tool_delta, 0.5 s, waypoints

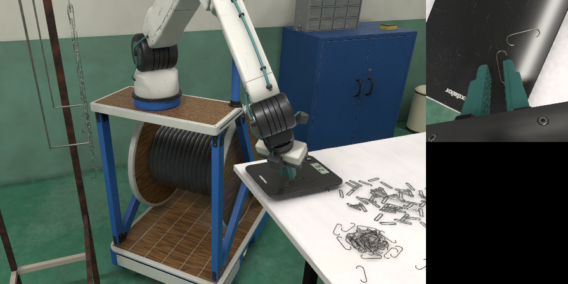R 193 483 830, 29 86 41, 81 0 -59, 16. Camera 535, 0 43 90, 100 0 0

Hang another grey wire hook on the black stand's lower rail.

R489500518500499501500
